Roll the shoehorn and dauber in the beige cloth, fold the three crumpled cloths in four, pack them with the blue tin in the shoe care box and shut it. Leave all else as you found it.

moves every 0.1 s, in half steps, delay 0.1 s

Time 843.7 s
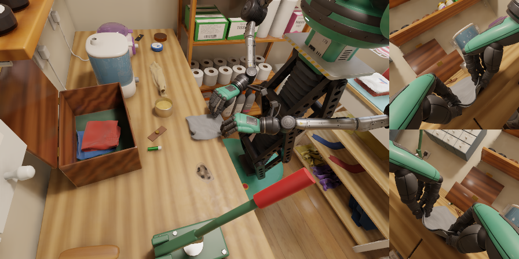C551 R536644393462584460432446450000t515538626i520551626m504551626r487547621l472549610e577584503 L544644375447583515583555493000t514463626i520449626m505450626r488453622l473451610e665587343

R486448501504502482500 L485446491504500482500
R478428498506502475500 L481426490508500475500
R474412498509500471500e441456514 L481412490509500469500
R476412496509500471500e436452508 L483414492507500469500
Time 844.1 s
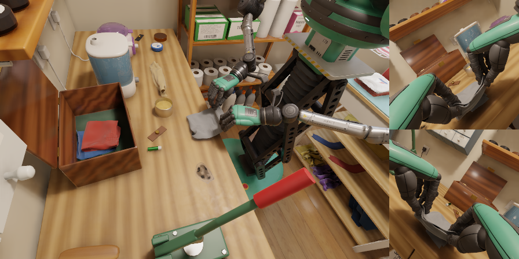C551 R533630393476590464424459449000t515540625i521551626m504550625r487547621l472549610e570578507 L541631373460590519591541495000t514463626i520449626m505450626r488453622l473451610e651576316

R482424498509500473500e444456501 L483424494507500471500
R482430500508500475500e452458499 L483428494507502473500
R484428500508500475500 L485426493506502475500
R486428499508500475500 L489426495506500477500
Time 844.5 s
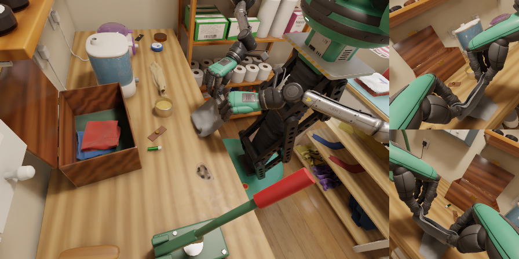C551 R531615392493595468419476446000t515540625i521552626m504550625r487547621l472549610e559570506 L539616372478595523597524496000t514463626i520449626m505450626r488453622l473451610e639566306

R490428501508502477500 L492426497506500477500
R492426503508502479500 L494424497506500477500
R494426503506500477500 L496422496506500479500e462470484
R502422504508500477500 L504420502506500479500e464470483
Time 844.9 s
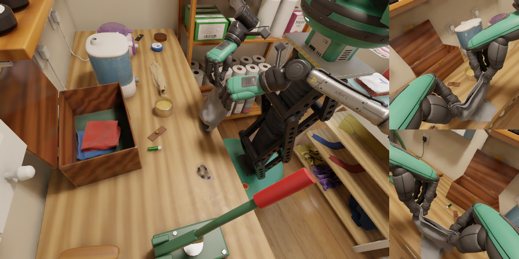C551 R531601392508596473417491446000t515540625i521552626m504550625r487547621l472549610e553563504 L538602372493596527600509497000t514463626i520449626m505449626r488453622l473451610e631561302

R515424509508502477500e469464491 L516422504506502477500
R533450513506502481500e484476500 L535450509504502482500
R544488516505502487500e501492508 L545486512505500487500
R542530516503500494500e515510513 L545528512
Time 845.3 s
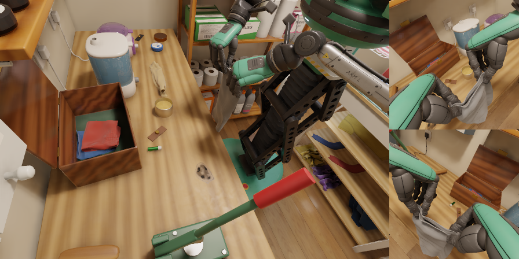C551 R537591394520595476416504446000t516540625i521552626m504550625r487547621l472549610e549559504 L545592374505595530600496497000t514463626i520449626m505449626r488453622l473451610e629556299

R531552513e519518514 L533548509502500498500
R517544508e515514511 L516542504
R504520504500502500500
hold
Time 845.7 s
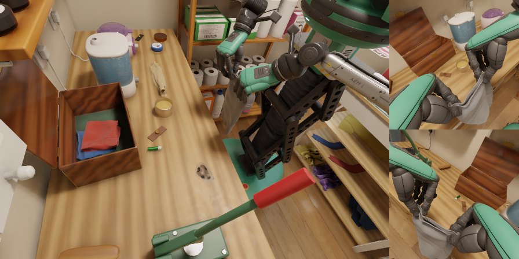C551 R542598395521595477417505445000t516540625i521552626m504550625r487547621l472549610e552561506 L550599375506595531600495497000t514463626i520449626m505449626r488453622l473451610e633556299

hold
R496502502
hold
hold
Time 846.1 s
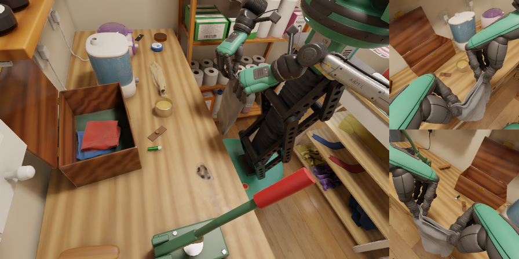C551 R542598395521595477416505445000t516540625i521552626m504550625r487547621l472549610e552561506 L550599375506595531600494497000t514463626i520449626m505449626r488453622l473451610e633556299

hold
hold
hold
hold
